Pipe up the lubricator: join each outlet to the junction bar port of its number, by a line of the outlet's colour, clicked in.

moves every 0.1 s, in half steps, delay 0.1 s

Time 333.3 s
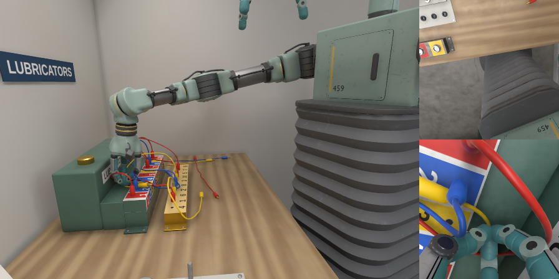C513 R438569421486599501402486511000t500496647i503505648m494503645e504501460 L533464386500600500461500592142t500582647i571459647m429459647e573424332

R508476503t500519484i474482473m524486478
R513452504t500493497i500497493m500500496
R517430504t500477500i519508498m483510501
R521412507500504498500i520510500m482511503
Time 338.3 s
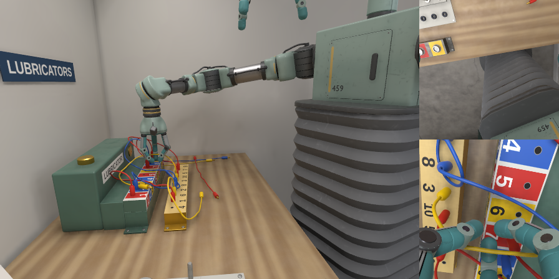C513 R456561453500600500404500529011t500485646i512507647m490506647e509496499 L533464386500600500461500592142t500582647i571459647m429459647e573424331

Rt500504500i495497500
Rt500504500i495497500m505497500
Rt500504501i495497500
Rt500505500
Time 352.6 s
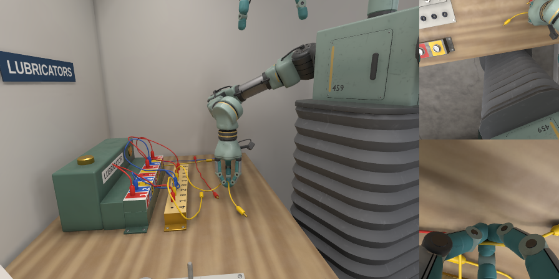C513 R518579434500600500491500400000t500492647i504501647m494500648e519518503 L533464386500600500461500592142t500582647i571459647m429459647e573424331

R502498500
hold
hold
Rt500530477i465481463m538481461
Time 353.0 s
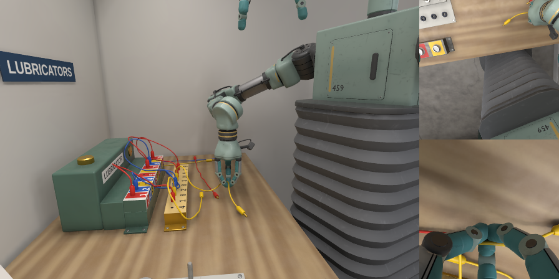C513 R518579434500600500491500400000t500492647i504501647m494500648e519518503 L533464386500600500461500592142t500582647i571459647m429459647e573424331

Rt500514489i482491483m521491481
Rt500493498i506504497m496505496
Rt500486500i515509500m487510499
Rt500487502m487510501
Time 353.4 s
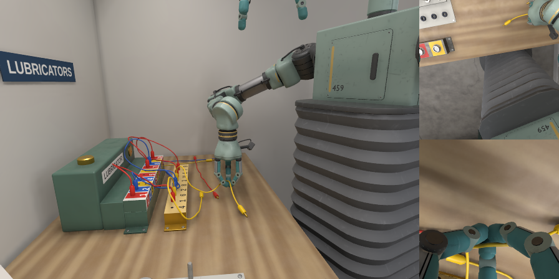C513 R518579434500600500491500400001t500490644i507503644m493502645e519518503 L533464386500600500461500592142t500582647i571459647m429459647e573424331

Rm490507502
hold
Rt500499500
hold
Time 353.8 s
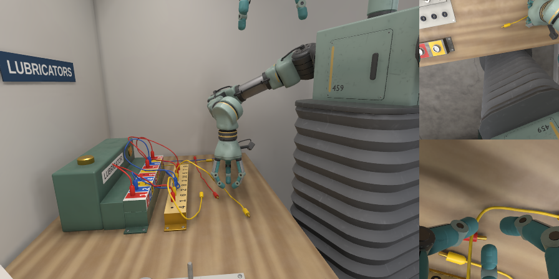C513 R518579434500600500491500400027t500478647i519511647m481511647e519518503 L533464386500600500461500592142t500582647i571459647m429459647e573424331

hold
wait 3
R502498498
hold
hold
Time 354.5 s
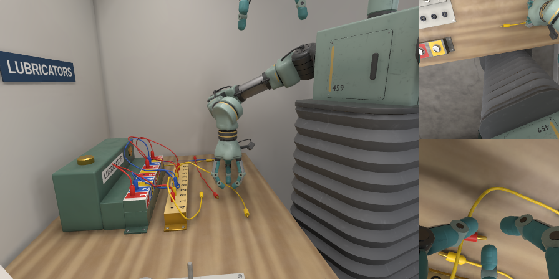C513 R518579434500600500491500400028t500478647i519511647m481511647e519518503 L533464386500600500461500592142t500582647i571459647m429459647e573424331

hold
R504484499
R504466499
R504440499
R502424498
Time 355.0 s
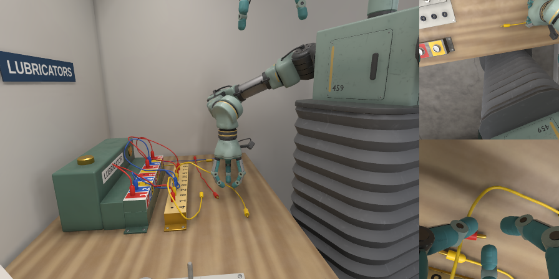C513 R518578433500600500491500400028t500478647i519511647m481511647e518517503 L533464386500600500461500592142t500582647i571459647m429459647e573424331

R502412498
R504414497
R504438499
hold
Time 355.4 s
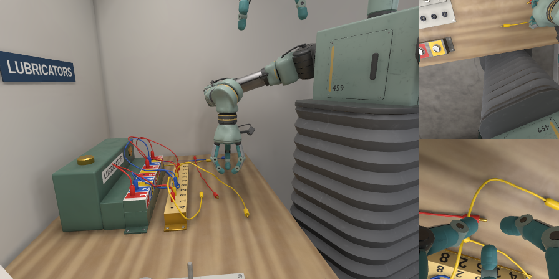C513 R518563433499600500491500400028t500478647i519511647m481511647e513506503 L533464386500600500461500592142t500582647i571459647m429459647e573424331

hold
R502496500
hold
hold
Re496488501
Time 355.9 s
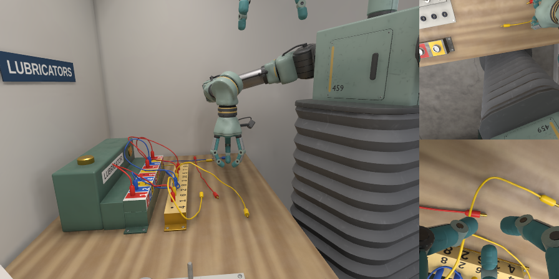C513 R518561433500600500491500400028t500478647i519511647m481511647e513505503 L533464386500600500461500592142t500582647i571459647m429459647e573424331

Re492472499
Re490462497
Re489458495
Re491462495
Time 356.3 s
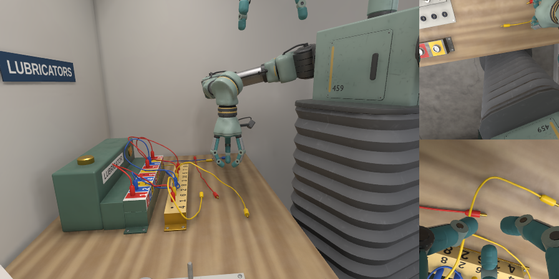C513 R518561433500600500491500400028t500478647i519511647m481511647e512501503 L533464386500600500461500592142t500582647i571459647m429459647e573424331

hold
hold
hold
R517510490500502500500
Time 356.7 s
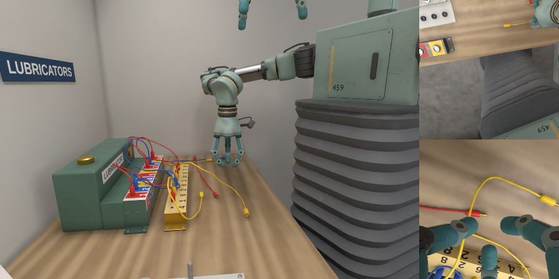C513 R518561433500600500491500400028t500478647i519511647m481511647e511496502 L533464386500600500461500592142t500582647i571459647m429459647e573424331

R528520482502506500500
R531522479506520499500
R522516485508536499500
R514510488510550499500
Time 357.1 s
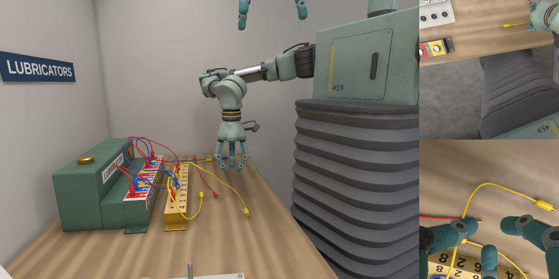C513 R522564431500600503482503402028t500478647i519511647m481511647e509498497 L533464386500600500461500592142t500582647i571459647m429459647e573424331

R511508490510558497500
R511506492508562497500
R509506495506564497500
R509504495504564499500
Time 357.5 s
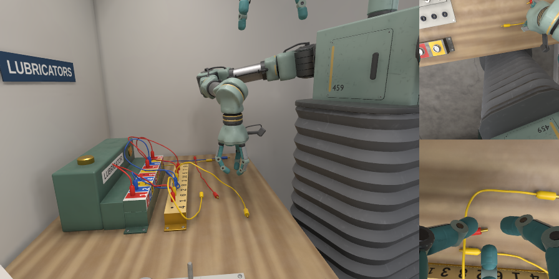C513 R523566430503600507453507412028t500478647i519511647m481511647e508497494 L533464386500600500461500592142t500582647i571459647m429459647e573424331

R509504493502564500500
R509504493500564500500
R509506493498564500500
R507506495498564502500
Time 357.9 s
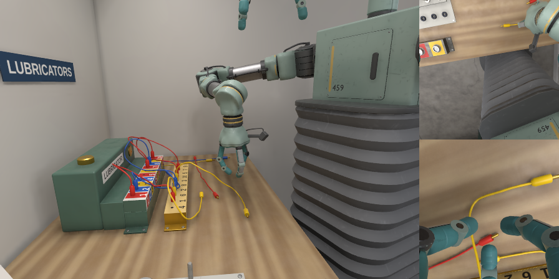C513 R524567429506600506424508435028t500478647i519511647m481511647e507496492 L533464386500600500461500592142t500582647i571459647m429459647e573424331

R507506495498564502500
R507504495498564502500e503508504
R507504495498564502500
R507504495500564502500
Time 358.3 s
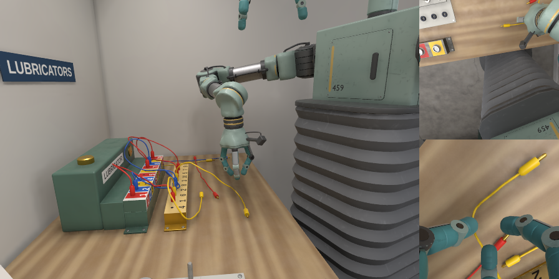C513 R525568428507600502406507468028t500478647i519511647m481511647e508496493 L533464386500600500461500592142t500582647i571459647m429459647e573424331

R507506495500564500500
R507504495500564498500
R505506495499564494500
R505506495499564490500
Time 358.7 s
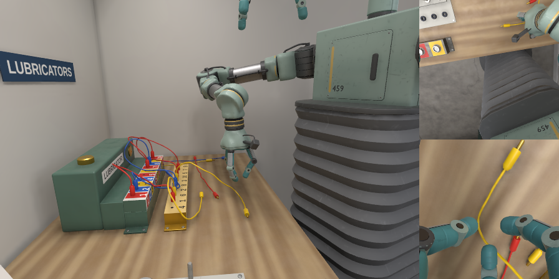C513 R525570427507600499401508510028t500478647i519511647m481511647e508497494 L533464386500600500461500592142t500582647i571459647m429459647e573424332

R505506495498562488500
R505506495496562484500
R505506495493560483500
R504506497489560479500
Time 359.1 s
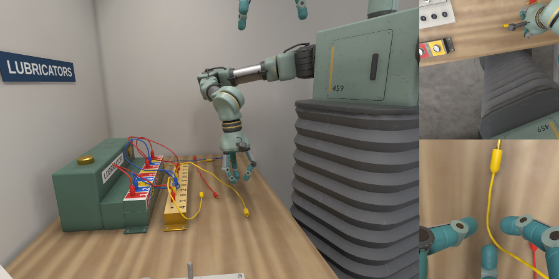C513 R526571426514599494410515540028t500478647i519511647m481511647e509497496 L533464386500600500461500592142t500582647i571459647m429459647e573424332

R504506497485558478500
R504506497480556477500
R504506497478554477500
R502506498474552475500
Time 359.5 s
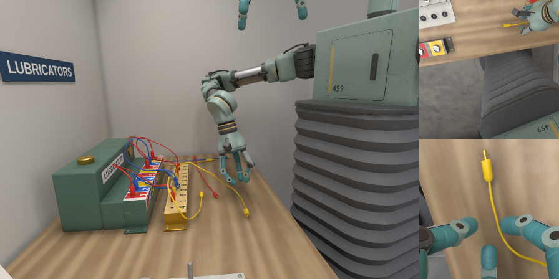C513 R527572425522595479431530566028t500478647i519511647m481511647e513500504 L533464386500600500461500592142t500582647i571459647m429459647e573424332

R504506499470552476500
R504508499466550477500
R506508497465548479500
R506508497461546481500
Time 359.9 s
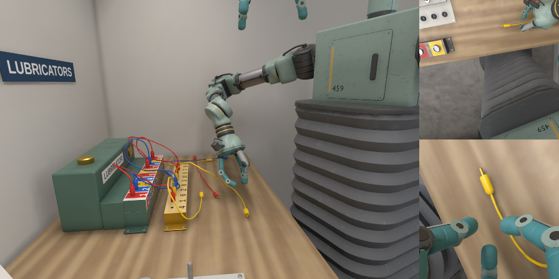C513 R527574424524585453462553576028t500478647i519511647m481511647e523505518 L533464386500600500461500592142t500582647i571459647m429459647e573424331

R506508497459544484500
R506508499462540487500
R506510497466534491500
R505514493475524494500
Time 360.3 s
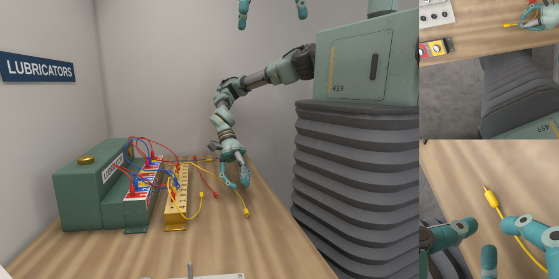C513 R527575423516570430484571568028t500478647i519511647m481511647e532507527 L533464386500600500461500592142t500582647i571459647m429459647e573424331

R505518489483516496500
R505514489
hold
hold
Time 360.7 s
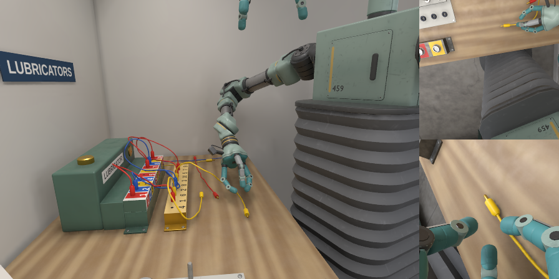C513 R527578422512564424490577563028t500478647i519511647m481511647e534510528 L533464386500600500461500592142t500582647i571459647m429459647e573424331

hold
hold
R508502483t500503499i496498499m504498499
R509510464t500511496i486492494m513492494
R512520444500498500500t500504499i494497498m506497498
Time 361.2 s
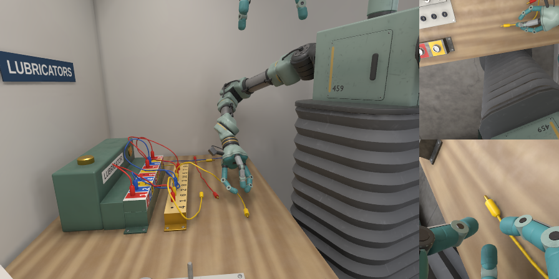C513 R528579420512564424490577563019t500482645i515508645m485508645e533512527 L533464386500600500461500592142t500582647i571459647m429459647e573424331

R511530438t500511496i486492493m513492493
R510538446500498502500t500495502i506504503m494504503
R508542460500498502500
R507536479
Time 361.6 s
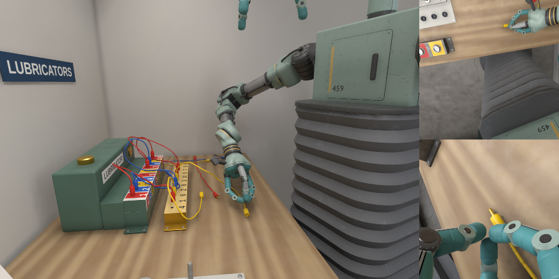C513 R528584411513564425489577563009t500485645i510506644m490506643e530518520 L533464386500600500461500592142t500582647i571459647m429459647e573424331

R506528489
R505516495
hold
hold
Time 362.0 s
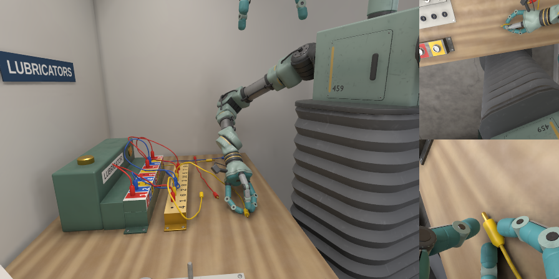C513 R529589409513564425488577563021t500481646i516509646m484509646e530522517 L533464386500600500461500592142t500582647i571459647m429459647e573424331

Ri501501501m499501501
Ri501502501
Rt500502501i491496501m509495501
Rt500502500i483491491m517491491
Ri485492491m515492492
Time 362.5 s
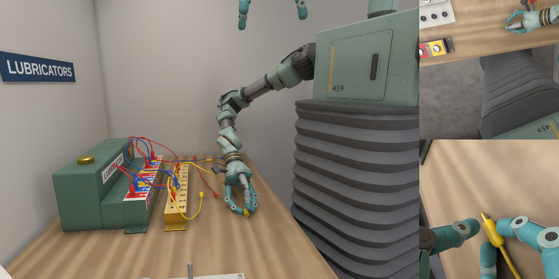C513 R529589409513564425488577563016t500481647i513507647m486506647e530522517 L533464386500600500461500592142t500582647i571459647m429459647e573424331

Ri487496492m513497493
Ri488501495m511502495
hold
hold
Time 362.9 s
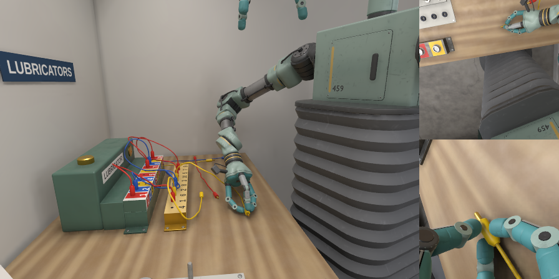C513 R529589409513564425489577563012t500483646i512502645m488502645e530522517 L533464386500600500461500592142t500582647i571459647m429459647e573424331

Ri489500495m512499495
hold
hold
Ri481493488m519492488
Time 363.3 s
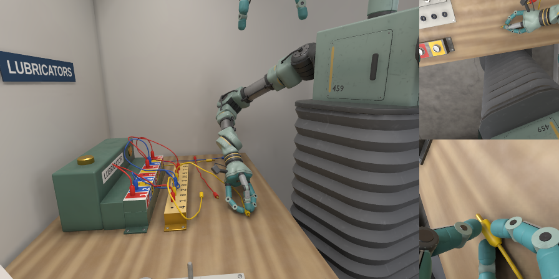C513 R529589409513564425489577563013t500483646i512504645m488504645e530522517 L533464386500600500461500592142t500582647i571459647m429459647e573424331

hold
hold
Ri481497490m518497490
Rt500501501
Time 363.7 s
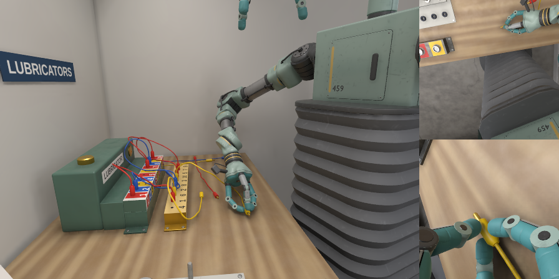C513 R529589409513564425489577563012t500482646i512500644m488501643e530522517 L533464386500600500461500592142t500582647i571459647m429459647e573424331

Rt500502501
Rt500503500
hold
hold
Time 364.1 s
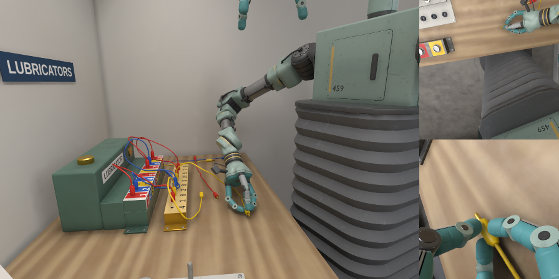C513 R529589409513564425489577563011t500483647i512500644m488501644e530522517 L533464386500600500461500592142t500582647i571459647m429459647e573424331

R504490499
R504480499
R504464499
R504454499
R504446499
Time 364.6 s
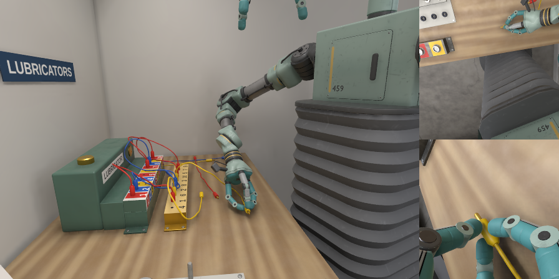C513 R529586409513564425489577563011t500483647i512500644m488501644e529520518 L533464386500600500461500592142t500582647i571459647m429459647e573424331

R504446499
R504460497
hold
R504492497
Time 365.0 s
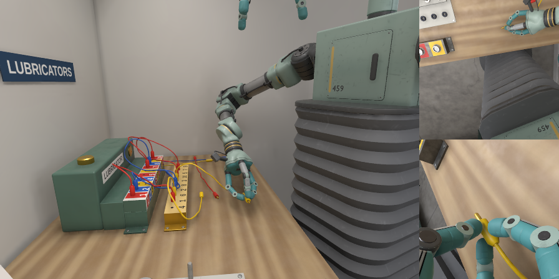C513 R529579409513564425489577563011t500483647i512500644m489501644e529517519 L533464386500600500461500592142t500582647i571459647m429459647e573424331

hold
hold
R492478501
R480458501504498501500
R468434503515492504500
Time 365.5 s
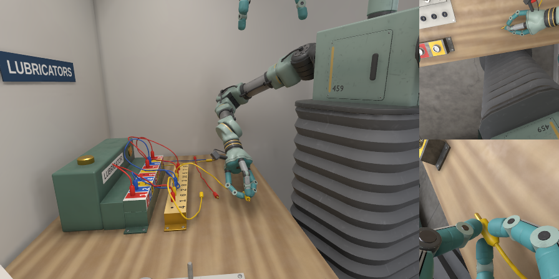C513 R529578409513564425489577563011t500483647i512500644m488501644e529517519 L533464386500600500461500592142t500582647i571459647m429459647e573424331

R462424499527484506500
R458416500538476511500
R455412498544470514500
R456412500547466517500
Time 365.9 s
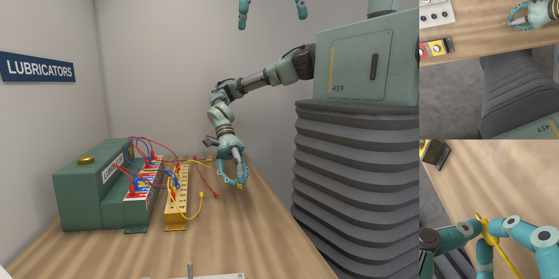C513 R522566410517573434482568571011t500483647i512500644m488501644e522508517 L533464386500600500461500592142t500582647i571459647m429459647e573424331

R456412500547464519500
R454414501546460522500
R452416501542458522500
R448418501538456523500
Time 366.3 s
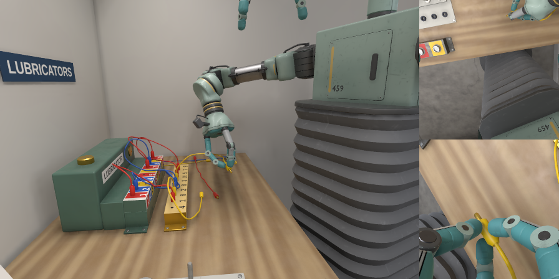C513 R514553411519590460461544581011t500483647i512500644m488501644e512493504 L533464386500600500461500592142t500582647i571459647m429459647e573424331

R442420504536454525500
R436426505532452526500
R428430506528450524500
R422438507524448523500
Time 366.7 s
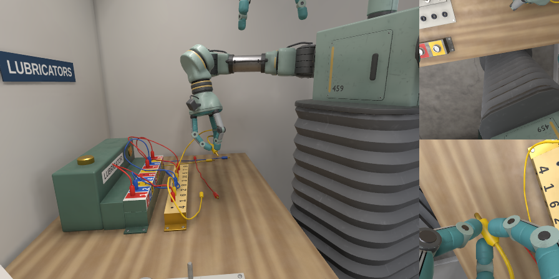C513 R504540413514598485435520574011t500483647i512500644m488501644e506479491 L533464386500600500461500592142t500582647i571459647m429459647e573424332

R414442508519446521500
R408452509517444522500
R402460510515444522500
R400470510513442522500
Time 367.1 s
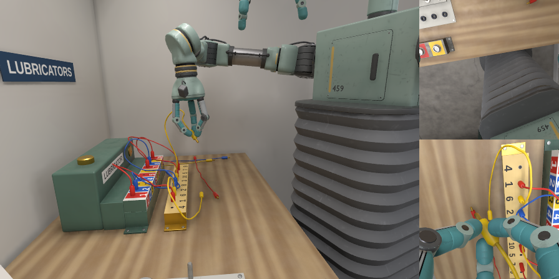C513 R487529416502600501412501548011t500483647i512500644m489501644e504470482 L533464386500600500461500592142t500582647i571459647m429459647e573424332

R399478513512444525500
R401488512508444527500
R403500514507446531500e493550493
R407516513505448534500e497564508
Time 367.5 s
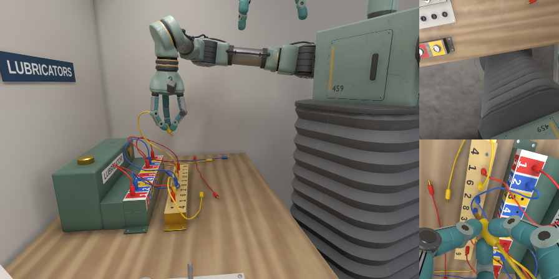C513 R471526418489599506403488520011t500483647i512500644m489501644e504471479 L533464386500600500461500592142t500582647i571459647m429459647e573424332

R413534515503450538500
R427556513500452540500
R445570508496454543500
R465578507494458543500
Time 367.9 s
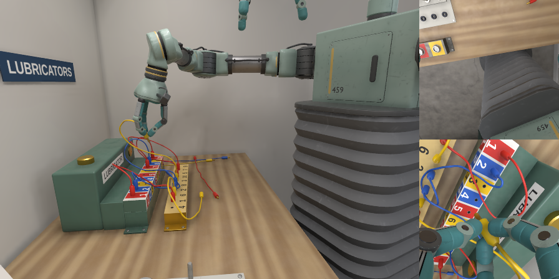C513 R455531421468595503405469491011t500483647i512500644m489501644e504483482 L533464386500600500461500592142t500582647i571459647m429459647e573425332

R482582505492464542500
R494578503491468538500
R502572502490472532500
R504564499492478525500
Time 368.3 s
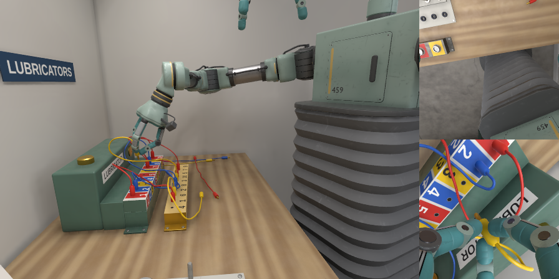C513 R449547422446583489422445471011t500483647i512500644m489501644e508501494 L533464386500600500461500592142t500582647i571459647m429459647e573425332

R506558499493484519500
R506546499
R504532499
R502516500
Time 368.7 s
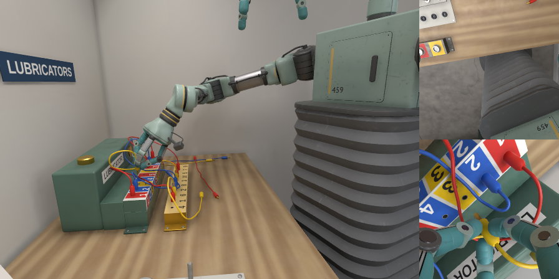C513 R449556422439577481431436466011t500483647i512500644m489501644e512508498 L533464386500600500461500592142t500582647i571459647m429459647e573425332

hold
hold
hold
R508508499
R512520498498500498500
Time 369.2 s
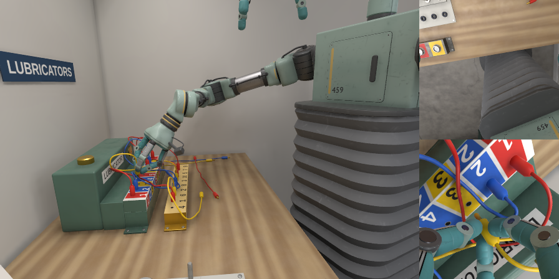C513 R449558422439577481431436466011t500483647i512500644m489501644e512508498 L533464386500600500461500592142t500582647i571459647m429459647e573425332

R510524499
R502520500
R496510501
R496508501
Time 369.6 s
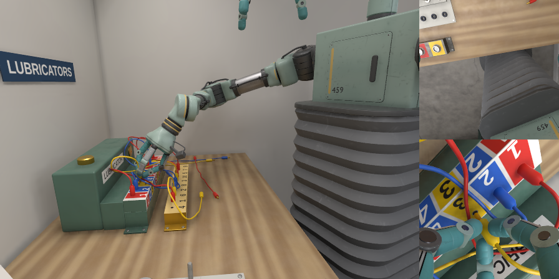C513 R450562422439577480430437467011t500483647i512500644m489501644e512510498 L533464386500600500461500592142t500582647i571459647m429459647e573425332

R500506500
R502504500
hold
hold
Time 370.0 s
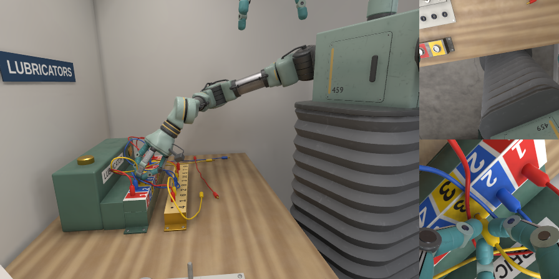C513 R449564422439577480430436467011t500483647i512501644m489501644e513511498 L533464386500600500461500592142t500582647i571459647m429459647e573425332

R504502499
R504506499
R504510501
R502510502
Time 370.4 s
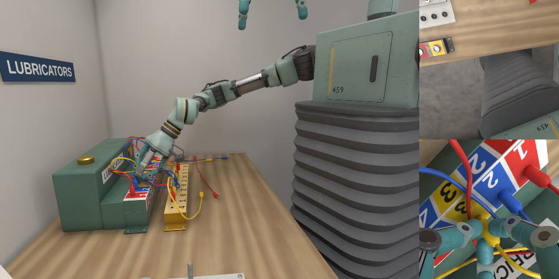C513 R449564422439577480430436467011t500484647i512501644m489501644e513511498 L533464386500600500461500592142t500582647i571459647m429459647e573425332

R502512502
hold
R502508500
hold
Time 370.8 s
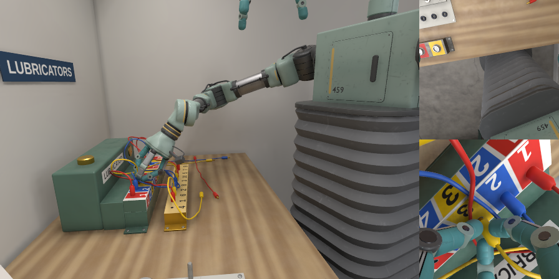C513 R449565422439577480431436467011t500484647i512501644m488502644e513512498 L533464386500600500461500592142t500582647i571459647m429459647e573425332

hold
hold
R502500500503500493500t500495500i507509503m493509504
R502496500504500487500i508510504m491510504
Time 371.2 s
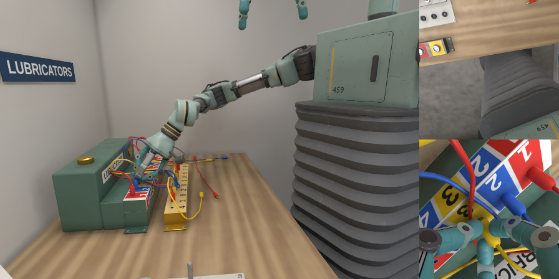C513 R449565422439577480431436467011t500484647i512502644m488502644e513512498 L533464386500600500461500592142t500582647i571459647m429459647e573425332

R500492498509500478500t500494500i508511503m491511504
R500490498512502470500t500495500i506509502m496505501
R499488496516502457500m501500500
R497486496519502451500t500497500m502497499
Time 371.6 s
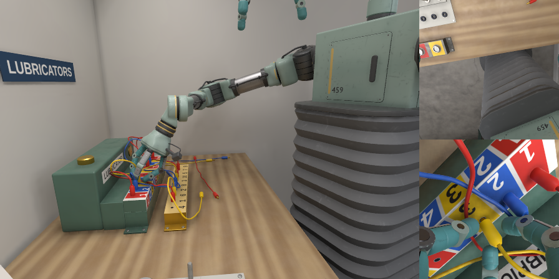C513 R449565422450585484423448465029t500479646i520513647m480513647e511509495 L533464386500600500461500592142t500582647i571459647m429459647e573425332

R495482493519502447500t500499501i501501500
R495480493520502445500t500502501i500501500
R493478493518502445500i499501500
R493474493519502449500t500502500i499501500
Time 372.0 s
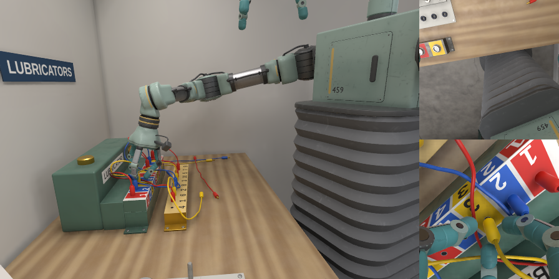C513 R449563422483598495410482461027t500479647i520511647m482510647e505501478 L533464386500600500461500592142t500582647i571459647m429459647e573425332

R495478493513502462500i499502500
Ri499502500
hold
hold
